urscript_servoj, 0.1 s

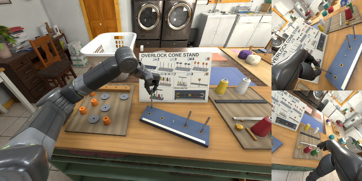R joints 109 66 -69 110 -99 92 -138, 469 -314 1115, 0 0 -100, 100 0 0, 96, tips 15 -12 123, 21 106 124, 4 106 125, -13 107 122, -28 104 102. L joints 73 45 -51 106 65 -79 21, 538 166 974, 5 -3 -100, -86 51 -5, 0, tips 15 -37 124, 17 -55 126, 7 -45 63, -10 -43 56, -22 -42 51. Torso joints 239. Base. Head 25 35. Camera 118 37 1338, 69 35 -63, 43 -90 -4
servoj([1.9079, 1.1583, -1.2099, 1.9190, -1.7224, 1.6137, -2.4122]) # right
rq_move(0) # right
set_thumb([0.015, -0.012, 0.123]) # right
set_index([0.021, 0.106, 0.124]) # right
set_middle([0.004, 0.106, 0.125]) # right
set_ring([-0.013, 0.107, 0.122]) # right
set_little([-0.028, 0.104, 0.102]) # right
servoj([1.2719, 0.7850, -0.8842, 1.8471, 1.1395, -1.3705, 0.3609]) # left
rq_move(255) # left
set_thumb([0.015, -0.037, 0.124]) # left
set_index([0.017, -0.055, 0.126]) # left
set_middle([0.007, -0.045, 0.063]) # left
set_ring([-0.010, -0.043, 0.056]) # left
set_little([-0.022, -0.042, 0.051]) # left
set_torso([0.239])
set_base([0.000, 0.000, 0.0000])
set_head([0.4417, 0.6036])

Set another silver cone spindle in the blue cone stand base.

servoj([1.2641, 0.7003, -0.9116, 1.8612, 1.1309, -1.3564, 0.3404]) # left
set_thumb([0.017, -0.046, 0.122]) # left
set_index([0.018, -0.046, 0.123]) # left
set_ring([-0.010, -0.044, 0.056]) # left
set_little([-0.021, -0.042, 0.051]) # left
